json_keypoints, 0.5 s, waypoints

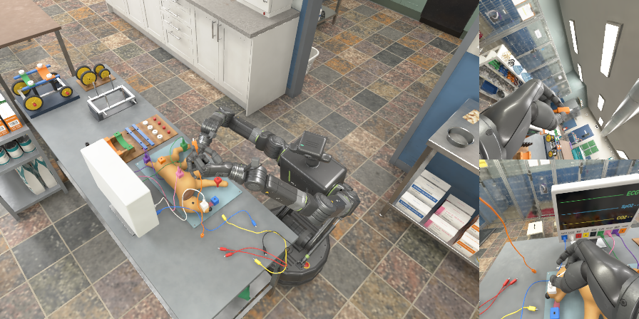R 502 -305 251, 23 63 -74, 94 -34 0, 15, tips 15 26 124, 15 67 125, 6 44 74, -10 40 66, -21 39 60. L 613 -150 643, 0 -95 30, -100 0 -1, 1, tips 14 -35 124, 17 -56 126, 7 -45 63, -10 -43 56, -22 -41 51. Base. Camera 1029 454 1446, -46 -45 -76, -73 68 5
{"right": {"points": [474.7, -380.5, 339.9, 485.7, -298.8, 250.9, 518.3, -310.6, 250.9], "thumb": [14.9, 25.9, 124.4], "index": [14.9, 67.3, 125.3], "middle": [6.2, 43.7, 73.7], "ring": [-9.6, 40.5, 66.0], "little": [-21.0, 38.6, 59.6]}, "left": {"points": [613.4, -35.9, 607.3, 602.6, -150.3, 643.3, 623.3, -150.4, 643.4], "thumb": [14.1, -34.8, 123.7], "index": [16.5, -56.2, 126.0], "middle": [6.9, -44.7, 63.1], "ring": [-10.0, -43.4, 55.6], "little": [-21.8, -41.4, 50.9]}, "base": [0.0, 0.0, 0.000]}

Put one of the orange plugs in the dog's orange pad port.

{"right": {"points": [475.1, -379.5, 339.9, 486.4, -298.0, 251.0, 518.3, -309.6, 250.9], "thumb": [15.0, 25.4, 124.4], "index": [15.0, 66.3, 125.2], "middle": [5.7, 43.3, 73.2], "ring": [-9.7, 40.5, 66.2], "little": [-20.7, 38.6, 59.6]}, "left": {"points": [630.8, -5.9, 542.9, 616.2, -122.7, 568.6, 636.1, -123.0, 570.4], "thumb": [18.1, -59.4, 113.2], "index": [20.9, -29.8, 113.7], "middle": [6.9, -44.8, 63.0], "ring": [-10.2, -43.6, 55.4], "little": [-21.0, -40.6, 51.6]}}
